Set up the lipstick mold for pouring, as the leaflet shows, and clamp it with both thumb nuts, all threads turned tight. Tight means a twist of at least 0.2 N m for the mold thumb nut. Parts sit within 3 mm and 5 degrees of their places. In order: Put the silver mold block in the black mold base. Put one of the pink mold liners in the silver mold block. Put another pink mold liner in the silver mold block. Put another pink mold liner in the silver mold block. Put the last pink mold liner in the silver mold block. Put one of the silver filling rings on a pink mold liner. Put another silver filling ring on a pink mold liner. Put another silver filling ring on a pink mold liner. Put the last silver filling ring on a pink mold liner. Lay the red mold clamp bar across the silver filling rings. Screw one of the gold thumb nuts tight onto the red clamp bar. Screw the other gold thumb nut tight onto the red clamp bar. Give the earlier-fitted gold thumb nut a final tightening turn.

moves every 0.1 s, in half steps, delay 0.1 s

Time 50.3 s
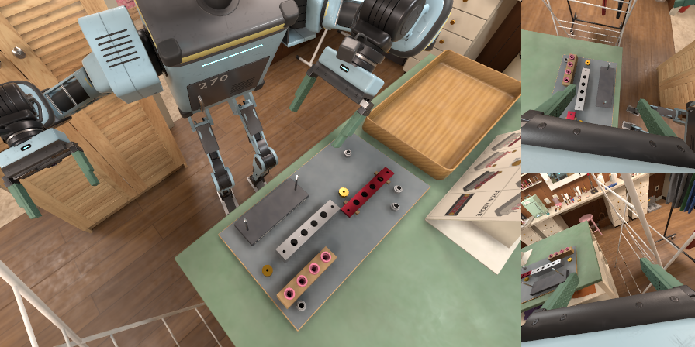C558 R400615306551548429417507445110e334639390 L522601338453579462438501579110e591595411

L513498494503492497500e499486504
Le501496503
hold
hold
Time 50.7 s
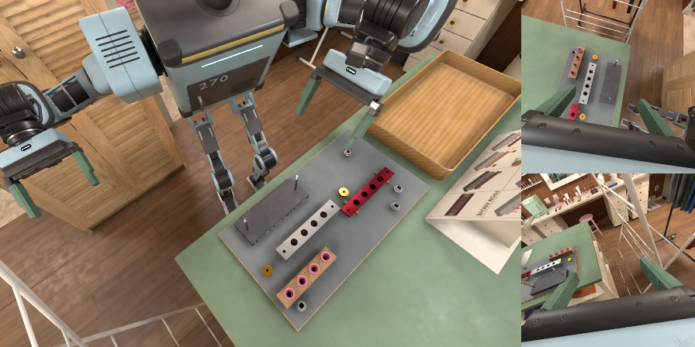C558 R400615306551548429417508445110e334639390 L525601336457582462433500574110e591591411

L500504500500500500460
L500516494500500500460
L500534483500502500460
L502556471500502500465
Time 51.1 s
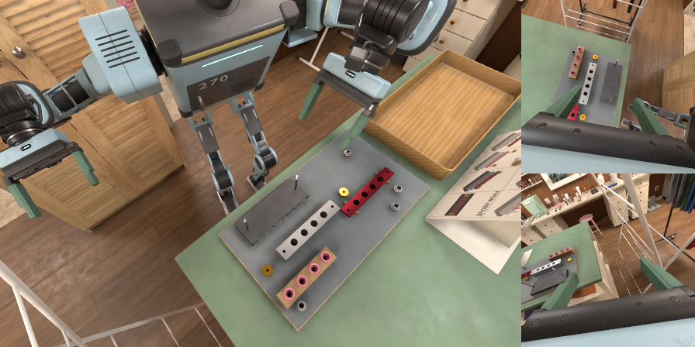C558 R400615306551548429417508445110e334639390 L525604335457582462433500574086e591592411

L503576463
L503584458
L503588458
L503588458
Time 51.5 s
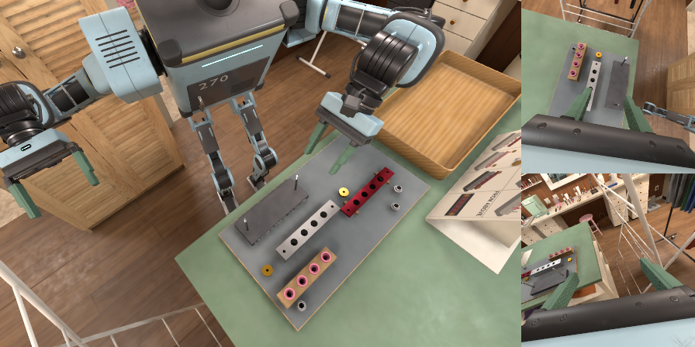C558 R400615306551548429417508445110e334639390 L525620327457582462433500575058e590600408

L503588458
L503588456e487534484
L503584458e485532484
L503576463
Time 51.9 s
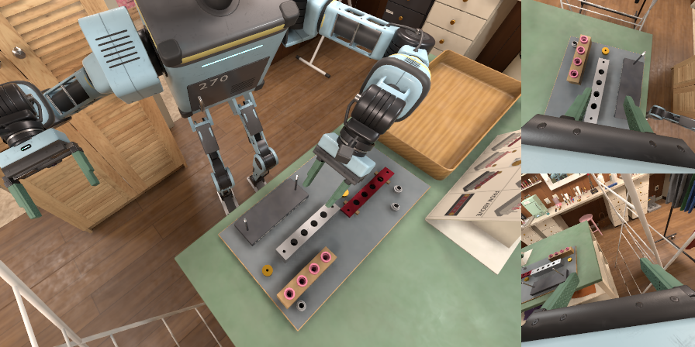C558 R400615306551548429417508445110e334639390 L526639318457582462433500575058e587609405

L503564469
L503542480
L500522489
L501510496
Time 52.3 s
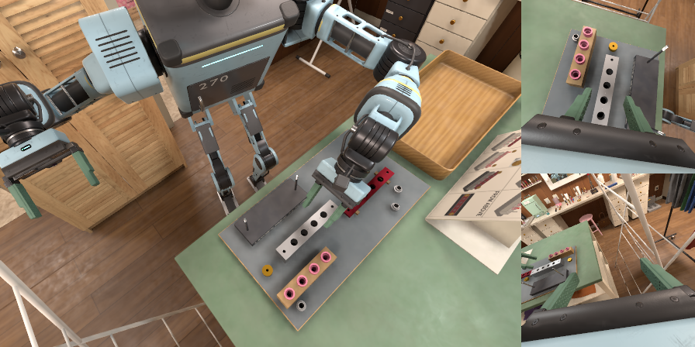C558 R400615306551548429417508445110e334639390 L526651312457582462433500575058e584615402

L501504498
hold
hold
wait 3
L493512495
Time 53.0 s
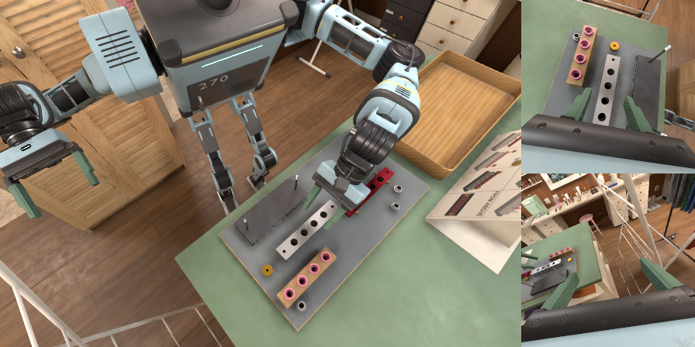C558 R400615306551548429417508445110e334639390 L526652311457582462433500574058e583616401

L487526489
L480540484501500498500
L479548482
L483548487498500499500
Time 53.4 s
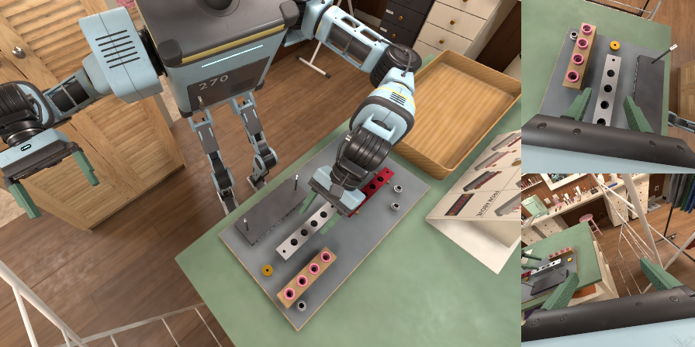C558 R400615306551548429417508445110e334639390 L524656309457582462433500574058e581618399

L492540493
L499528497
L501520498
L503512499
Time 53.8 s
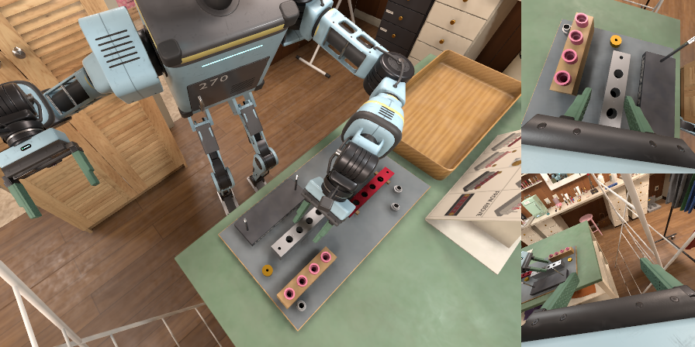C558 R400615306551548429417508445110e334639390 L521665308457582461433501575058e579623398

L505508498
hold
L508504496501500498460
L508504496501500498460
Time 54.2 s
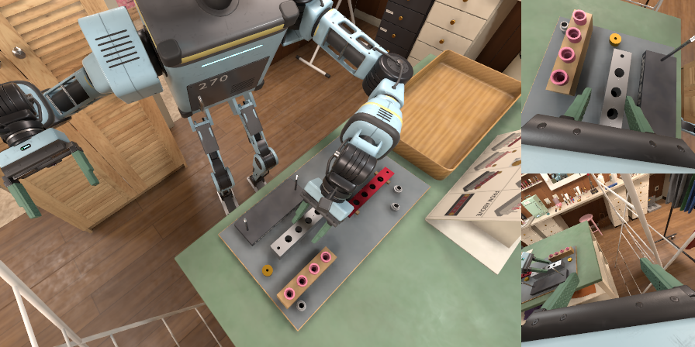C558 R400615306551548429417508445110e334639390 L520666308457582462434500575058e578623398

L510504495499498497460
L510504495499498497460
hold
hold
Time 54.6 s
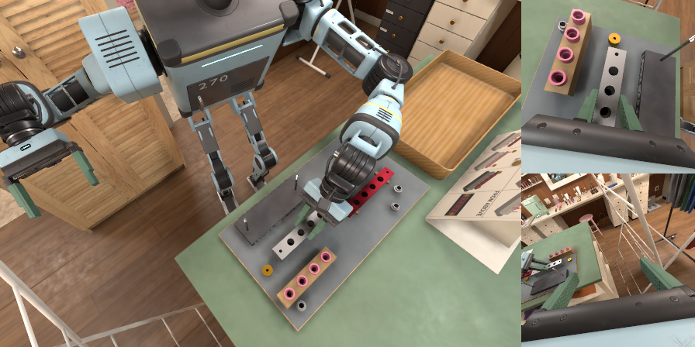C558 R400615306551548429417508445110e334639390 L520666308457582462434500575036e578623398

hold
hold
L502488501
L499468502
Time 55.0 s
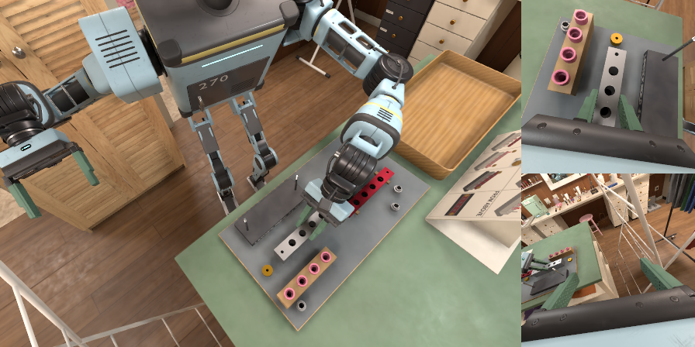C558 R400615306551548429417508445110e334639390 L521666307458582461433501575036e578623398

L484440509
L465424519
L453418529
L450422531
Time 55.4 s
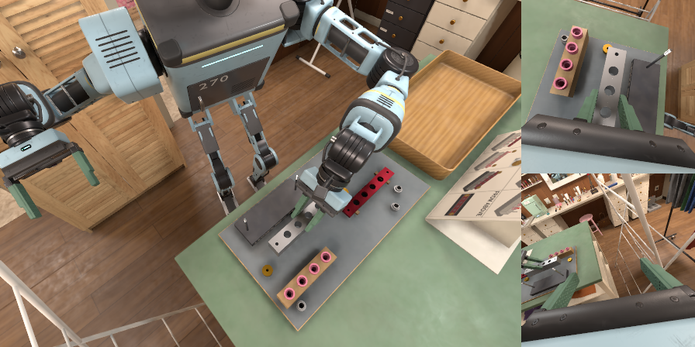C558 R400615306551548429417508445110e334639390 L515652311458582462433501574036e579616397

L456434526
L465448521
L477464515499500502500
L486478510
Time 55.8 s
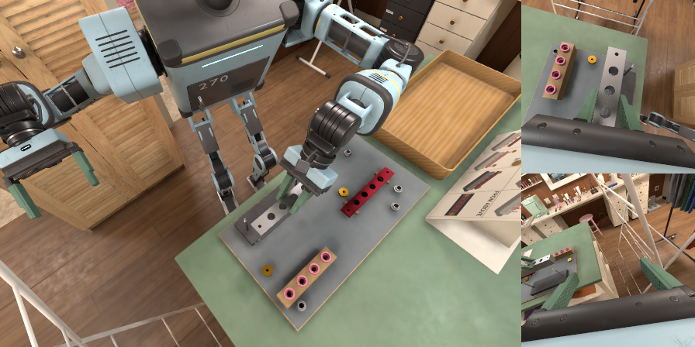C558 R400615306551548429417508445110e334639390 L507642316458582462433501574036e579612396

L494490504
hold
hold
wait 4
L487496512
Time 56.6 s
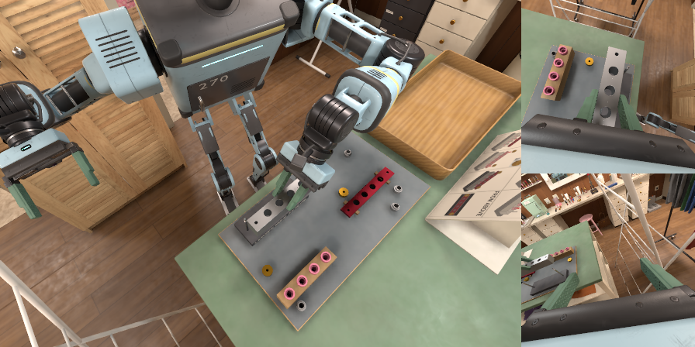C558 R400615306551548429417508445110e334639390 L506640317458582462433500574036e579610395

L474496524499500502500
L467496531e500496500
L469500527e502494501
L480504518499502502500
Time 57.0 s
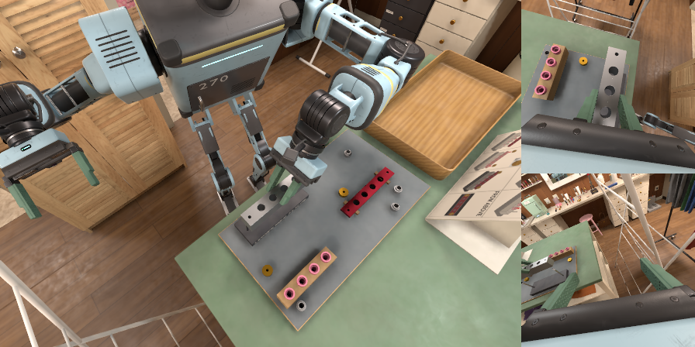C558 R400615306551548429417508445110e334639390 L502640321457582461433500574036e579610396

L490508509
L499508502
L500510500
hold
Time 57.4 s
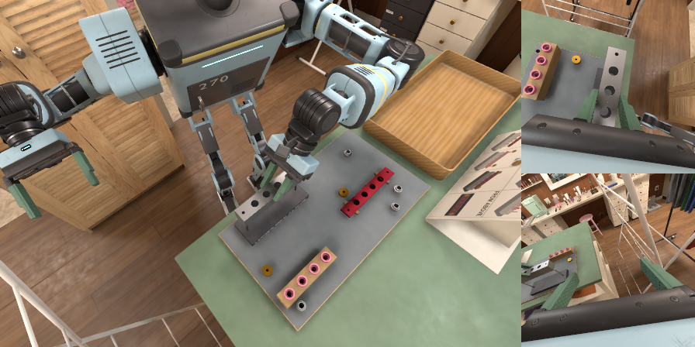C558 R400615306551548429417508445110e334639390 L499642323456581462434500575036e579611396

hold
hold
L499514502
L499534502
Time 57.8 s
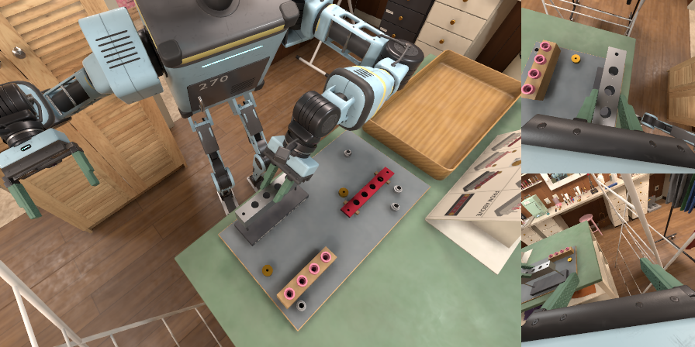C558 R400615306551548429417508445110e334639390 L499643323456581461434500575036e579612396

L501548503
L500556500
L500558500501500498500
L500544500
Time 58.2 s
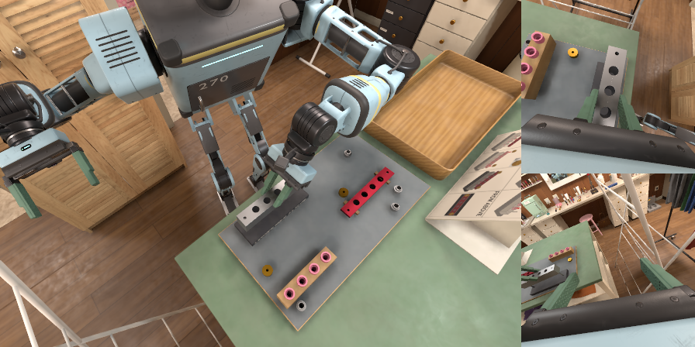C558 R400615306551548429417508445110e334639390 L499653323457582462434500575035e579617397

L500534500
L500524500499500502514
hold
hold
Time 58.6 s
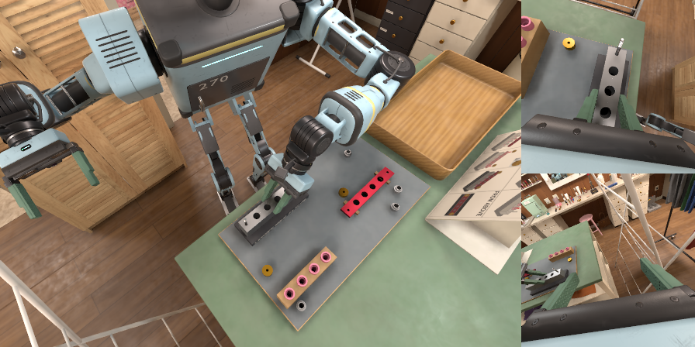C558 R400615306551548429417508445110e334639390 L499661323457581461434500575041e578621397

hold
L500500500
L500482500
L501460498
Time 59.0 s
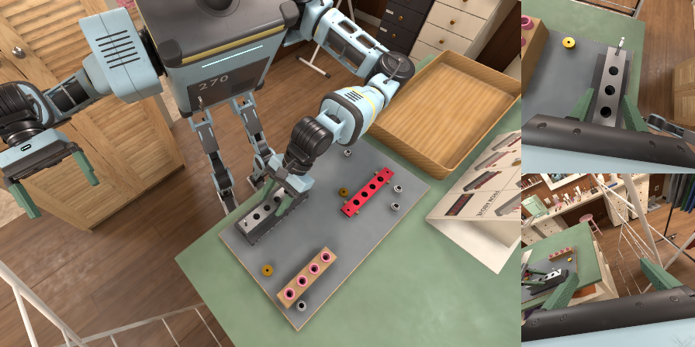C558 R400615306551548429417508445110e334639390 L499661323456581461434500575050e579622398

L507434494500496500500e503458492
L514424484498490499490
L533452468497478501500
L550490452497470503500
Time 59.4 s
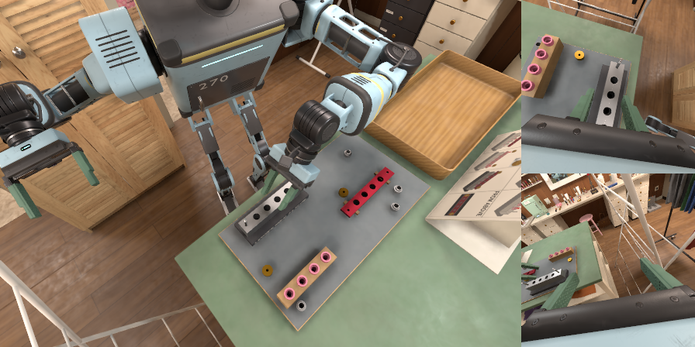C558 R400615306551548429417508445110e334639390 L501647321458581458430501571041e579614397

L559510443495464502500
L558514442493464502500
L557516444493464502500
L559516445494464504500
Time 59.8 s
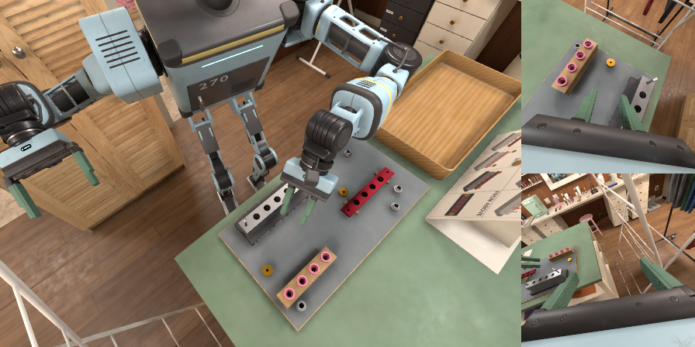C558 R400615306551548429417508445110e334639390 L513649309469578446414501551040e580615397

L559516445494464504500
L556514446495466502500
L552512453496470500500e489502490
L544510461496474500500e490500492
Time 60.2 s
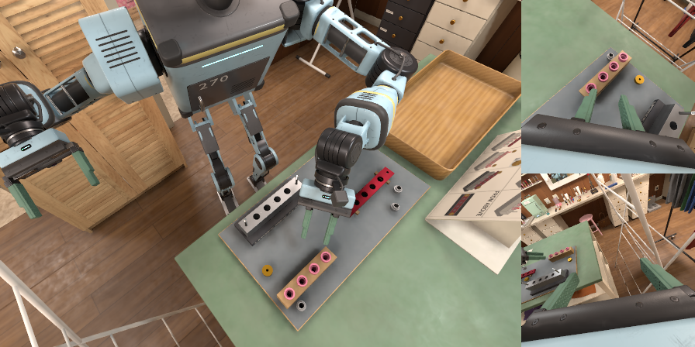C558 R400615306551548429417508445110e334639390 L526652297482576437404500527040e578617396

L529506472496482500500e492502493
L516506485497488501500e495502496
L509504493
hold
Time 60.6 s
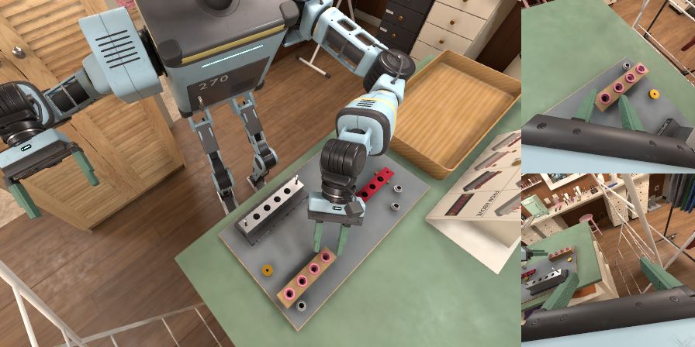C558 R400615306551548429417508445110e334639390 L531654291490574434401499515040e576618394

hold
hold
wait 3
L500510496
L497522490
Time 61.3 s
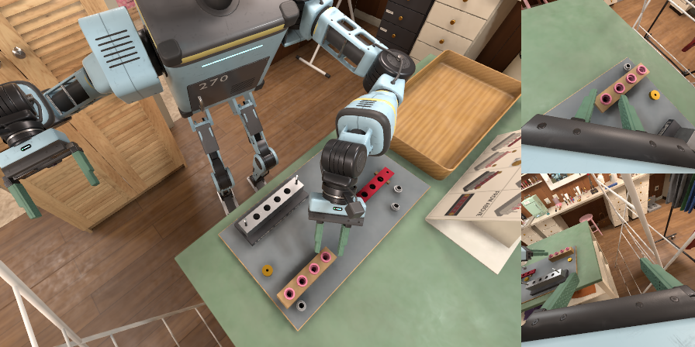C558 R400615306551548429417508445110e334639390 L532654291490574434401500515040e576617394

L496530488
L497530490498500499500
L500526496
L501516498
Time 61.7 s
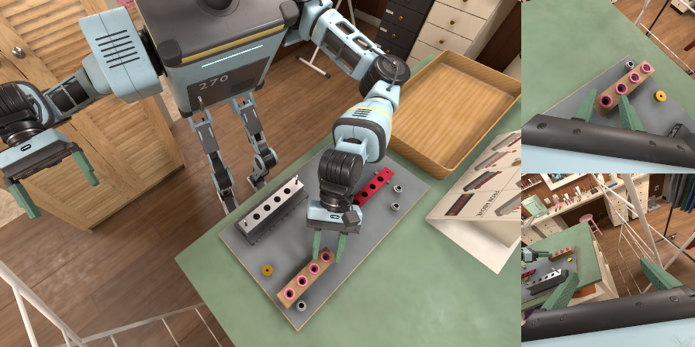C558 R400615306551548429417508445110e334639390 L531660289490574433401500515040e574620393

L500506500
hold
hold
L502500501500500500460
hold
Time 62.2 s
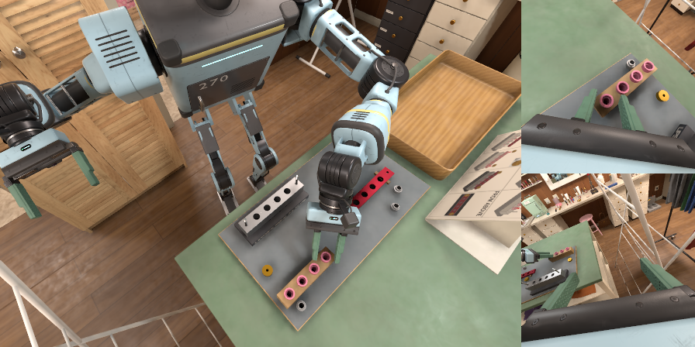C558 R400615306551548429417508445110e334639390 L531661289490574433401500515040e574622393

L500500500
hold
L500498500
L500480500
